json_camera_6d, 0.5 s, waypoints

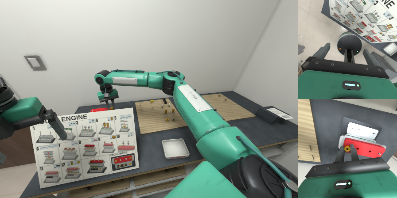R -250 57 660, -1 84 55, -86 28 -43, 20. L -294 119 254, 0 84 55, 85 -29 45, 110. Base. Head -32 33. Camera 557, 0 -84 -55
{"right": {"position": [-0.250, 0.057, 0.660], "rotation": [0.515, 0.473, -0.715, -0.857, 0.276, -0.435], "gripper": 0.020}, "left": {"position": [-0.294, 0.119, 0.254], "rotation": [-0.531, -0.464, 0.709, 0.847, -0.289, 0.446], "gripper": 0.110}, "base": [0.000, 0.000, 0.000], "head": [-0.560, 0.576]}

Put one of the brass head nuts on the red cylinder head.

{"right": {"position": [-0.249, 0.059, 0.662], "rotation": [-0.482, 0.481, -0.733, -0.876, -0.268, 0.400], "gripper": 0.000}, "left": {"position": [-0.294, 0.119, 0.254], "rotation": [-0.531, -0.464, 0.709, 0.847, -0.288, 0.446], "gripper": 0.110}, "base": [0.000, 0.000, 0.000], "head": [-0.560, 0.577]}
